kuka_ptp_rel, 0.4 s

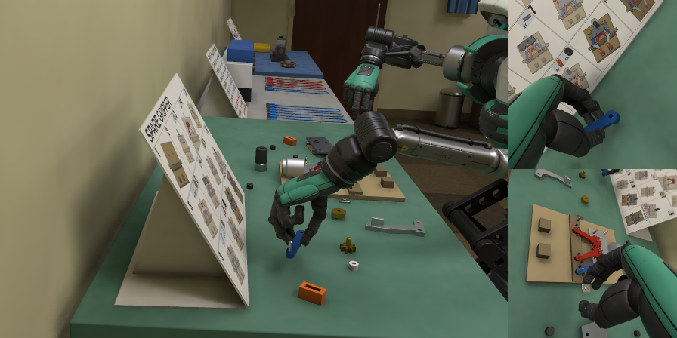R joints 103 52 -77 121 91 -65 9, 451 -50 131, 0 -1 -100, 49 87 -1, 22, tips 15 29 124, 24 65 125, 6 65 125, -10 41 66, -22 39 60. L joints 78 55 -46 53 82 -68 -30, 657 480 50, 0 0 -100, -95 33 0, 9, tips 15 -33 124, 24 -58 125, 7 -58 125, -10 -41 57, -22 -41 52. Torso joints 180. Base. Camera 746 1239 446, -1 -94 -35, -100 -1 5

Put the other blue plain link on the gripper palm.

R: PTP_REL {A1 -0.05, A2 0.00, A3 -0.01, A4 -0.11, A5 0.03, A6 0.03, A7 -0.11}
R: GRIP(21.8)
L: PTP_REL {A1 -5.87, A2 8.25, A3 -2.82, A4 28.65, A5 -15.09, A6 1.87, A7 42.58}
L: GRIP(0.0)
L: SET_ring({ring_x -0.8, ring_y -1.4, ring_z -1.1})
